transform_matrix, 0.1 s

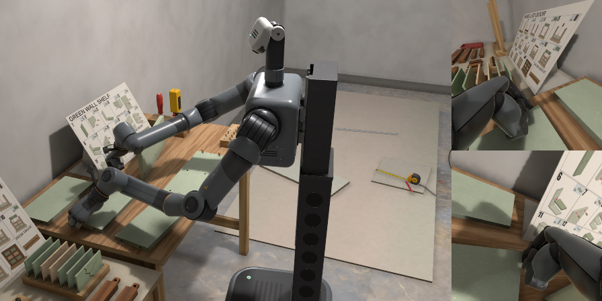R 675 -20 35, -14 18 -97, 78 -58 -23, 0, tips 24 44 81, 24 49 124, 6 44 75, -13 40 67. L 720 276 31, 52 -18 -83, -30 -95 2, 0, tips 23 -44 81, 24 -50 125, 6 -44 75, -13 -40 67. Base. Camera -96 1562 1092, 17 -86 -48, -98 -19 -1
right matrix: 0.608 0.781 -0.143 0.675 0.791 -0.583 0.185 -0.020 0.061 -0.226 -0.972 0.035; gripper: 0.000; thumb: 0.024 0.044 0.081; index: 0.024 0.049 0.124; middle: 0.006 0.044 0.075; ring: -0.013 0.040 0.067
left matrix: 0.799 -0.302 0.520 0.720 -0.239 -0.953 -0.185 0.276 0.552 0.023 -0.834 0.031; gripper: 0.000; thumb: 0.023 -0.044 0.081; index: 0.024 -0.050 0.125; middle: 0.006 -0.044 0.075; ring: -0.013 -0.040 0.067
base: 0.000 0.000 0.000

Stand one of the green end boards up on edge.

right matrix: 0.596 0.799 -0.080 0.669 0.797 -0.577 0.180 -0.015 0.097 -0.171 -0.980 0.052; index: 0.024 0.044 0.122; middle: 0.006 0.044 0.076
left matrix: 0.762 -0.311 0.568 0.714 -0.238 -0.950 -0.202 0.272 0.603 0.019 -0.798 0.048; index: 0.023 -0.038 0.120
